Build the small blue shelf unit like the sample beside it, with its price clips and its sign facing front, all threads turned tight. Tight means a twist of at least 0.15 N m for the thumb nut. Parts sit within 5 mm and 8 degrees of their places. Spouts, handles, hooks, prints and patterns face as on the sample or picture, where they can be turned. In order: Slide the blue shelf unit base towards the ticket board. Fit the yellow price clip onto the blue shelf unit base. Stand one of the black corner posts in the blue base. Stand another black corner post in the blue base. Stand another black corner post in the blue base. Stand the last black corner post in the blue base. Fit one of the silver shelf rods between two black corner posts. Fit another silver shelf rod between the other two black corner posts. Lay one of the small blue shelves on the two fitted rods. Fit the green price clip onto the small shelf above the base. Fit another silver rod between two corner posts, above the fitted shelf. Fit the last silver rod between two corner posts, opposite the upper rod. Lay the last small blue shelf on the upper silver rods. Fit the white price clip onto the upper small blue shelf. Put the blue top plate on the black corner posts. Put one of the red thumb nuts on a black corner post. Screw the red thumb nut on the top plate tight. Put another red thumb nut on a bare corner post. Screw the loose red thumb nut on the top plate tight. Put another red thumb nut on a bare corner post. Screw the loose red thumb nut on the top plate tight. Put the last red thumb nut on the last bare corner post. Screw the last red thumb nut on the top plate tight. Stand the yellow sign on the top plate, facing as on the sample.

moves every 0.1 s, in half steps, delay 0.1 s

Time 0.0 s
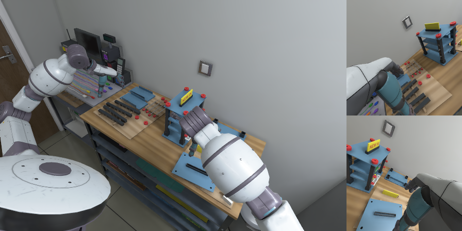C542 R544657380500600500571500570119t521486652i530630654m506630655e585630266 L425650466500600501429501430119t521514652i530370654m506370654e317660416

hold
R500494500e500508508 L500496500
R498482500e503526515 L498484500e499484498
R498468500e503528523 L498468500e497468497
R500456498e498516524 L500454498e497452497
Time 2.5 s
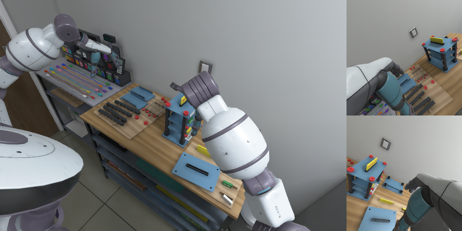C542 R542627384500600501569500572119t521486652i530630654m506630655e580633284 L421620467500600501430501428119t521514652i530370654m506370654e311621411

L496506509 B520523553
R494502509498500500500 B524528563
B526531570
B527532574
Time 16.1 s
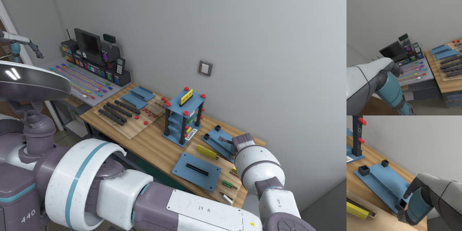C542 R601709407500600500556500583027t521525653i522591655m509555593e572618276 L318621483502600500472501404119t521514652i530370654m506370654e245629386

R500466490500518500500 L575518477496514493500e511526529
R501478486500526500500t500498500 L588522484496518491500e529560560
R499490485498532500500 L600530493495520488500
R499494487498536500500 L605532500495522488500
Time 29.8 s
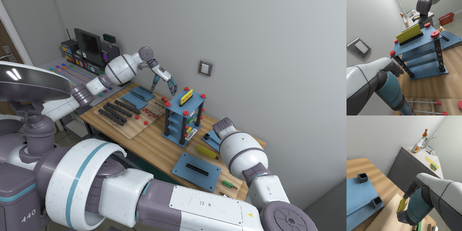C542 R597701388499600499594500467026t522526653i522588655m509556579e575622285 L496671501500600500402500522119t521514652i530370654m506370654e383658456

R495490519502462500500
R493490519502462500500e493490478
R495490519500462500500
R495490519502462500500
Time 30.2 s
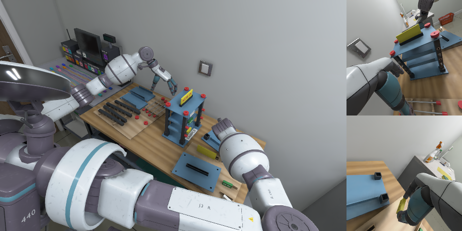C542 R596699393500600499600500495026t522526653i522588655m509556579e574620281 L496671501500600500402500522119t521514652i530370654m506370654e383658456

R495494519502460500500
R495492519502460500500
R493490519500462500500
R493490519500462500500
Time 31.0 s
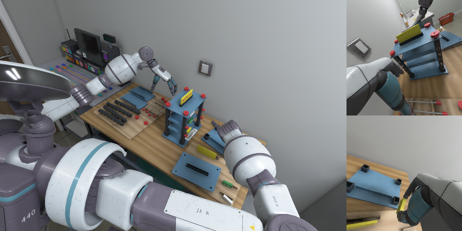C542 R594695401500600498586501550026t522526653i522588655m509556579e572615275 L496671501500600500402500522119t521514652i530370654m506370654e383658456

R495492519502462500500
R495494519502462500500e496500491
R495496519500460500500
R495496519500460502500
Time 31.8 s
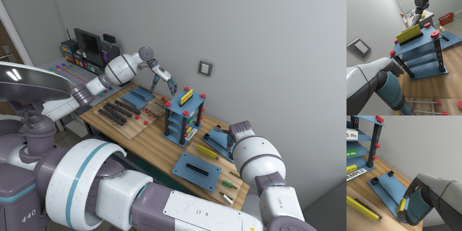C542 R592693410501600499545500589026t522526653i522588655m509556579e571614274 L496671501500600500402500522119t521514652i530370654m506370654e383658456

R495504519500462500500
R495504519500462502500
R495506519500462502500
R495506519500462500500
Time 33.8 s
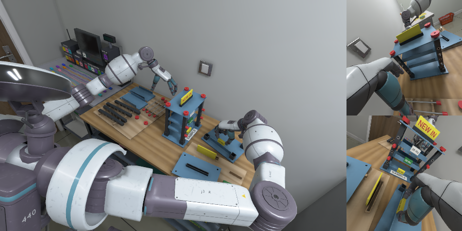C542 R587704428501600500431501573026t522526653i522588655m509556579e579634305 L496671501500600500402500522119t521514652i530370654m506370654e383658456

hold
hold
hold
hold
R499508498502502499500
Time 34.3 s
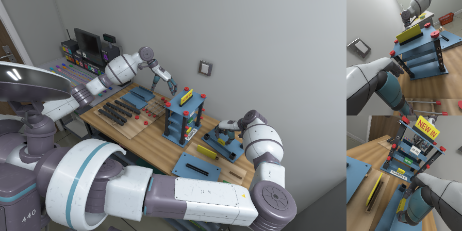C542 R587704428501600499431501573026t522526653i522588655m509556579e579634305 L496671501500600500402500522119t521514652i530370654m506370654e383658456

R499514498503502497500
R499518498
R500516500
R500516500
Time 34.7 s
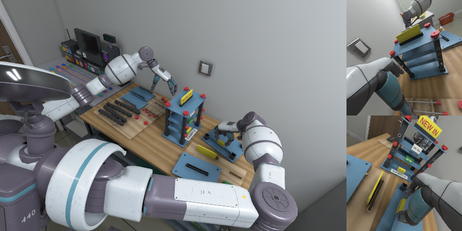C542 R587707428503600500432502573026t522526653i522588655m509556579e579634304 L496671501500600500402500522119t521514652i530370654m506370654e383658456

R500516500
R500516500
hold
hold
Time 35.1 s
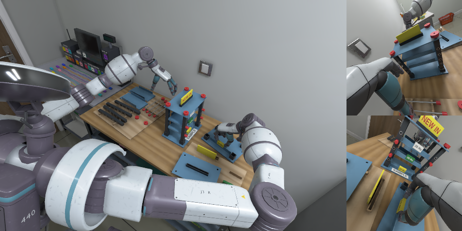C542 R587709428503600501432501573026t522526653i522589655m509556579e579635304 L496671501500600500402500522119t521514652i530370654m506370654e383658456

hold
Rt501512498i501489498
Rt500504500i500496500
Rt500499500i500501500
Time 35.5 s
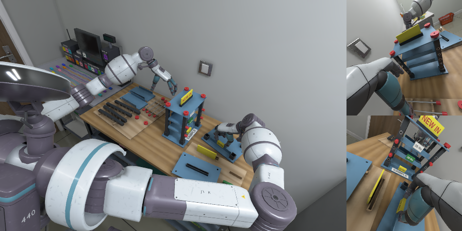C542 R587709428503600501432501573026t522526653i522589655m509556579e579635305 L496671501500600500402500522119t521514652i530370654m506370654e383658456

hold
Ri500501500
Rt500499500
Rt500498500i499503500
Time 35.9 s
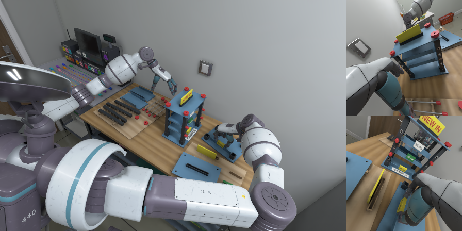C542 R587710428503600501432501573029t522524653i522591655m509556579e579635305 L496671501500600500402500522119t521514652i530370654m506370654e383658456

Rt500496500i499504500
hold
Rt500499500m500499505
R500498500t500501500m500498509
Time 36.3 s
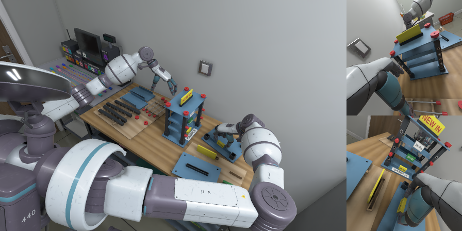C542 R587710428503600501432501573035t521520653i521594655m509556579e579635305 L496671501500600500402500522119t521514652i530370654m506370654e383658456

R500486500i500500499m500498509
R500476500m500500508
R500482500m500500506
hold
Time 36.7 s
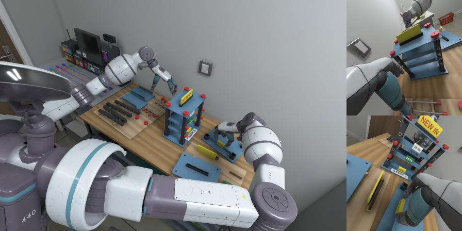C542 R587707428503600501432502573032t522521653i521594654m509554589e579634304 L496671501500600500402500522119t521514652i530370654m506370654e383658456

R500500502
hold
hold
hold
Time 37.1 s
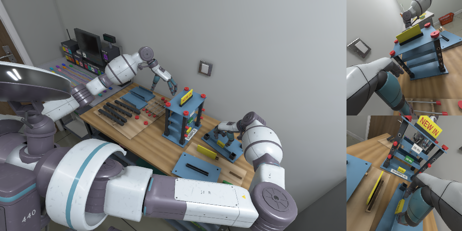C542 R587706428503600501432502573032t522521653i521594654m509554592e579634304 L496671501500600500402500522119t521514652i530370654m506370654e383658456

Rt500504500i500497500
Rt500507500i501494500
Rt500510500i501491501
Rt500504500i501496500
Rt500504500i501496500
Rt500500499i500497500
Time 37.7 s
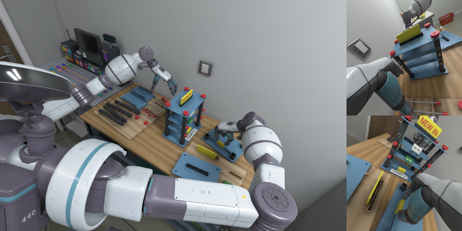C542 R587706428503600501432501573021t522530653i522587655m509554592e579634304 L496671501500600500402500522119t521514652i530370654m506370654e383658456

Rt500507499i501491499m500500498
Rt500501500i500499500m500501501
Rt500504500i500496499m500501500
Rt499499501i499503501m500500502
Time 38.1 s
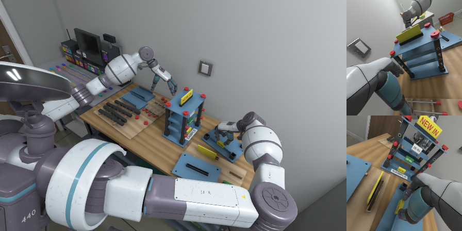C542 R587706428503600501432501573014t522533653i523581654m509554591e579634304 L496671501500600500402500522119t521514652i530370654m506370654e383658456

R500506500
R500514500
R500520500
R500528498
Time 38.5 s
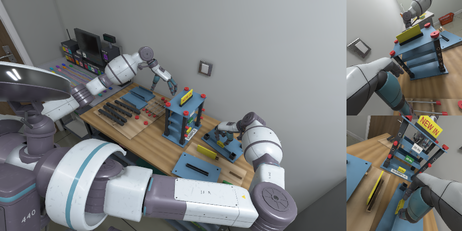C542 R587707428503600501432501573016t521533653i523584655m509554593e579635304 L496671501500600500402500522119t521514652i530370654m506370654e383658456

R500528500t501499500i500501500
R502526499
R502528499i500501500
hold
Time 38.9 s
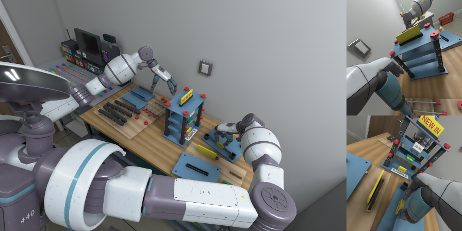C542 R587709428503600501432501573016t521532653i523583655m509554593e579635305 L495671500500600500402500522119t521514652i530370654m506370654e383658456

R502528500
hold
Rt502500500i500502500
R502518499
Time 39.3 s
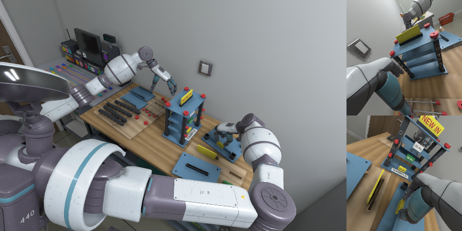C542 R587709428503600501432501573016t521532653i523583654m509554593e579635305 L495671500500600500402500522119t521514652i530370654m506370654e383658456

R502500499
R502484499t501504500i500497500m500500499
R500472500t501511498i501489498m500500496
R498470500t501518495i503482495m500499496
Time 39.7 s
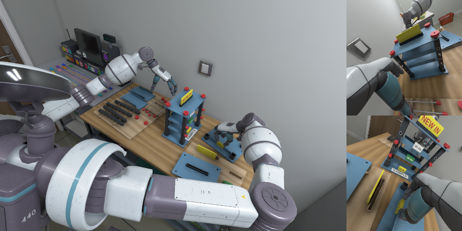C542 R587708428503600500432502573016t522533653i523584654m509554593e579635304 L496672501500600500402500522119t521514652i530370654m506370654e383658456

Rt499496501i499503501m499500501
hold
Ri498512503
hold
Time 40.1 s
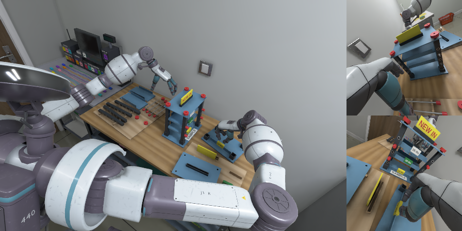C542 R587704428503600501432502573009t521537653i523580654m508554592e579634304 L496671501500600500402500522119t521514652i530370654m506370654e383658456

hold
hold
hold
hold
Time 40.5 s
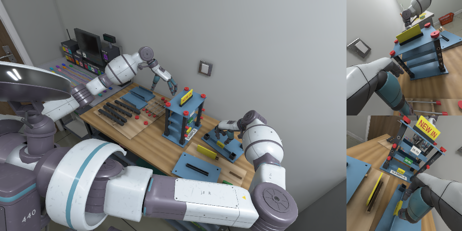C542 R587704428503600501432501573016t521532654i523583655m508554593e579634304 L496671501500600500402500522119t521514652i530370654m506370654e383658456

hold
R500486500
R500472500
R500478500
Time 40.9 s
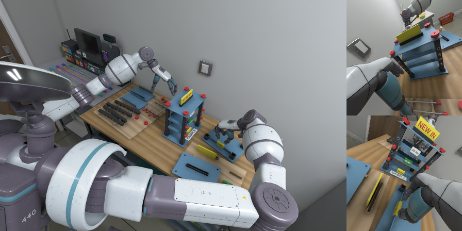C542 R587702428503600501432501573016t521532654i523583655m508554593e579634304 L496671501500600500402500522119t521514652i530370654m506370654e383658456

R500494500
hold
hold
R500500500
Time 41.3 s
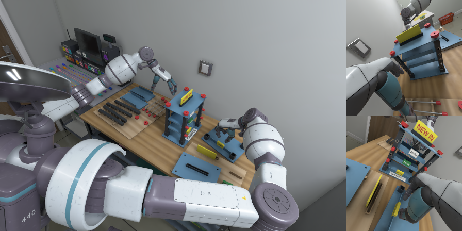C542 R587700428503600501432501573016t521532654i523583655m508554593e579633304 L496671501500600500402500522119t521514652i530370654m506370654e383658456

Ri500501500
Rt500495501i500507502m500500505
Rt500482502i502520503m499505525
Rt500466501i506531502m499531551
Rt501463498i506534498m499558553
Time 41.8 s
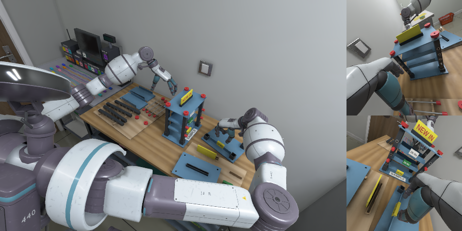C542 R587700428503600501432501573033t521522655i524597657m507555608e579633304 L496671501500600500402500522119t521514652i530370654m506370654e383658456

Ri507526496m502569535
Rt500484497i506515497
Rt500492498i504507498m502524501
Rm501508500
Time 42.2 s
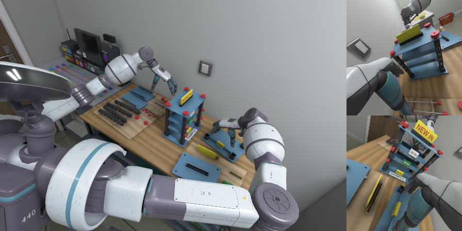C542 R587700428503600501432501573117t521489652i532629654m509625655e579633304 L496671501500600500402500522119t521514652i530370654m506370654e383658456

hold
hold
hold
R477482484494504499500t500506501i501502499m500499499 L466498498500492500500
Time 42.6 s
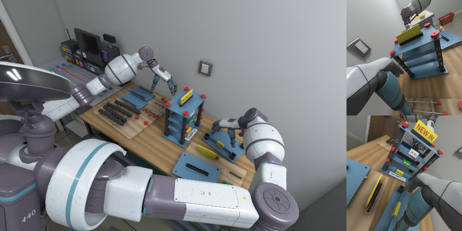C542 R587700428503600501432501573119t521486652i533624655m509630655e579633304 L496671501500600500402500522119t521514652i530370654m506370654e383658456

R452464468486508497500t500510501i501499499m500495499 L429496497500484500500
R433446455482508496500t500512501i501496499m500492500 L398494496500478500500
R424440449481510495500t500511500i501495498m500490500 L388492496500474500500
R424442447479510495500t500511500i500496498m500489500 L386494495498474500500
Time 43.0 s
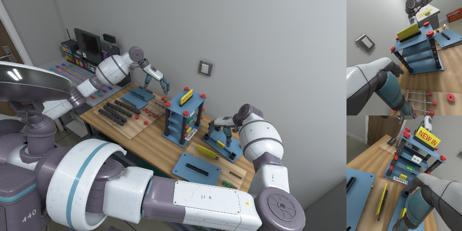C542 R576692420505599491436510576104t522497653i533619656m509624654e578630298 L480670500500600501400500509119t521514652i530370654m506370654e370663457

R426444449479510495500t500511500i500495499m500489500 L390494496498474500500
R425444451478512497500t500511500i500493500m500489500 L390496496500474500500e390518488
R421444452476512496500t500511500i500490500m500489500 L388496496500474502500e391512484
R418442456477512494500t500512500i500489500m500489500 L386494495498474501500e396510479
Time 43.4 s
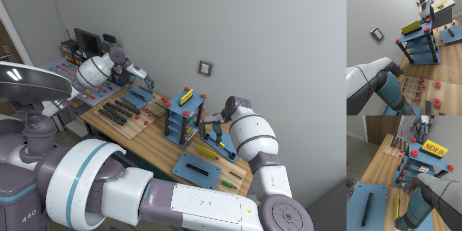C542 R560680409508597475443525579080t522510653i534612655m509610654e577625292 L456669499500600501401500489119t521514652i530370654m506370654e346670455

R416444457479512493500t500511500i500489500m500489500 L387494498498474500500
R415448461479514493500t500509500i500489500m500489500 L387494498498474500500
R411450466479516493500t500508500i500489500m500488500 L388494496498474501500
R408450474480516491500t500508500i500489500m500488500 L390494496500474502500
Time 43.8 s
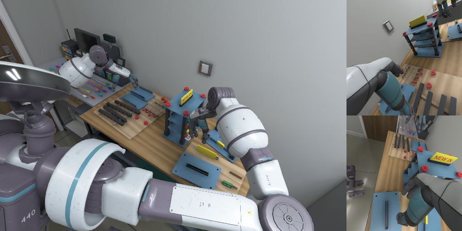C542 R542668399511591461453539579054t522522653i534598655m509596654e577625293 L432668498501600501405501470119t521514652i530370654m506370654e324672449

R404452481480516487500t500508500i500489500m500490500 L390496496500474502500
R399458492483518486500t500501500i500498500m500499500e510516597 L387496498498474501500
R396466504486520482500t501512497i499493498m500494498 L387494498498474501500
R396476522489522479500t500499500i500498500m500498500 L387494498500474500500
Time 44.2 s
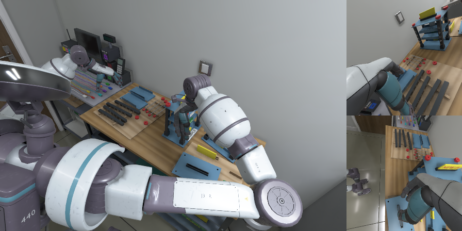C542 R522658395514585449468553579038t522529653i534588655m509587654e579628306 L408666497500600500412500452119t521514652i530370654m506370654e303672440

R396488539493522476500t500502500i500496500e491518668 L388496496500474500500
R399494552498522475500t500507499i500496500m500497500e478486668 L387494498500472500500
R402496559502522476500t500498501i500500501m500500501e469454655 L387494498498472501500
R402496557508522475500t500501500i500499500m500499500e463432639 L385490497500474500500
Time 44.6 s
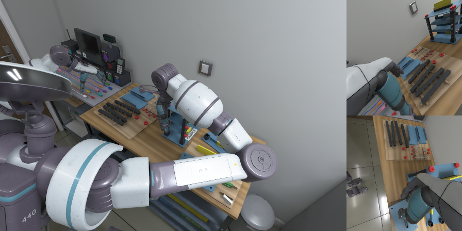C542 R500655403519580443492559580027t522536652i533583654m509583654e577630339 L384665496500600501424501435119t521514652i530370654m506370654e284669428

R403498555512522476500t499496501i500501500m500502500e450414630 L386496493500474500500
R405496553518522478500m500501500e443398618 L386494493500474500500
R407498552520522478500e429386606 L388494496498474501500
R410498550524522479500e422376592 L388494496500474500500
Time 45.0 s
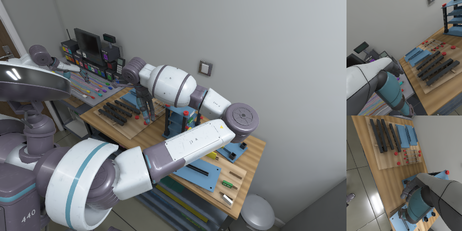C542 R480655415525581447516551585031t521533653i533583654m509584654e567612368 L359664495500600500438500422119t521514652i530370654m506370654e266661413

R417498548525520481500t500499500e413374578 L388496496500474500500
R427498540524518485500e415394564 L399494494500476500500
R438500537522516487500e422432561 L411494495500478500500
R446504538519514488500e427464563 L423494496500480500500
